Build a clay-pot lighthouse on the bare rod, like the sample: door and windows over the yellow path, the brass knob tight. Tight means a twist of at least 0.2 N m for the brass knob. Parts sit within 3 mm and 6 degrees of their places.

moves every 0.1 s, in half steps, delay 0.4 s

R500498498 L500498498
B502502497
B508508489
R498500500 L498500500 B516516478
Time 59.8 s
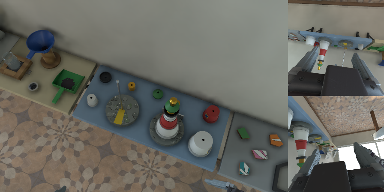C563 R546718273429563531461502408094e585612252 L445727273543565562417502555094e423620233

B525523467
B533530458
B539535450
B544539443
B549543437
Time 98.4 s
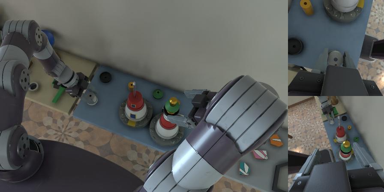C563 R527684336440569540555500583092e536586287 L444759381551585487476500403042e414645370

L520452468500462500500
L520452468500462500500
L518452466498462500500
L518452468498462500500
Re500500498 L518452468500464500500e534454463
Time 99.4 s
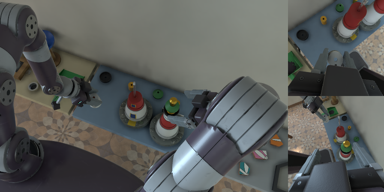C563 R527684335440569540555500583092e536586287 L454730366548585521540500408042e425613353

L535434500500462500500
L540430507502462500500
L541430511500462500500
L543426514500462500500
L546428516500464500500
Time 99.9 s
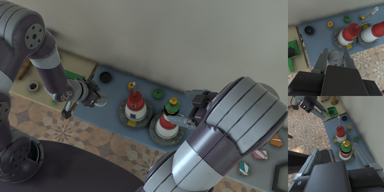C563 R527684335440569540555500583092e536586287 L462715363538585537569500428042e436599337

L546436516500464498500
L545448514500462498500
L545468514502460500500
L543486514502460500500
L541498514500462500500
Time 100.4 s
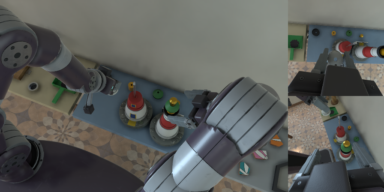C563 R527684335440569540555500583092e536586287 L474696366524585548589500455042e441585319

L537506511500466500500
L530508507500472500500
L519504504500480500500
L509500502500490500500
hold
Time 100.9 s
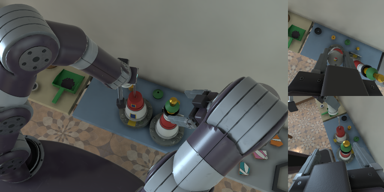C563 R527684336440569540555500583092e536586287 L486691370506585553599500488042e451583317

hold
hold
hold
hold
L494500499
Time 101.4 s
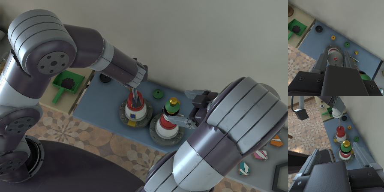C563 R527684335440569540555500583092e536586287 L491692371500585553600500500042e457586318

hold
hold
hold
L502512502
L507528505
L505542503
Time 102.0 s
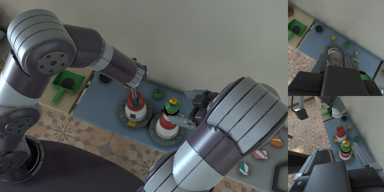C563 R527684335440569540555500583092e536586287 L490692371500585553600500500042e457586318

L500546500
L498540498
L497530496
L497522496
L496520499
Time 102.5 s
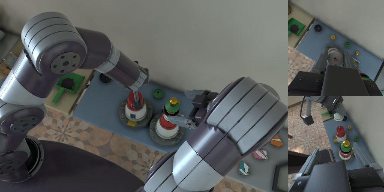C563 R527684335440569540555500583092e536586287 L491699372499585553600501501042e460590321

hold
hold
hold
L496516499
L496536499
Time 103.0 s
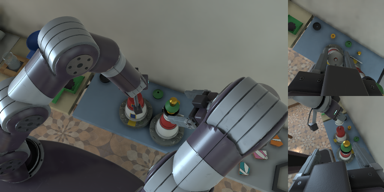C563 R527684335440569540555500583092e536586287 L491707372500585553600500500042e465596324

L498552500
L498558500
L496552501
L496540501
L496528499
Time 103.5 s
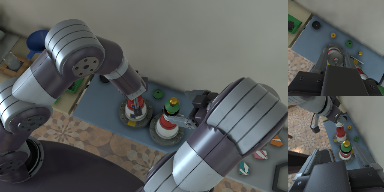C563 R527684335440569540555500583092e536586287 L491712372500585553600500500042e467599325

L496520499
L496512499
L498504500
hold
hold
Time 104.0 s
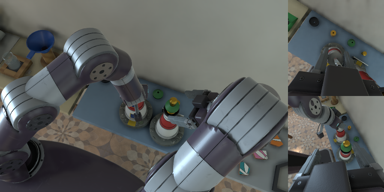C563 R527684335440569540555500583092e536586287 L491723372500585553600500500042e472608328

L496502501502498500518
hold
L498500500500500500500
hold
L497496496500502500500
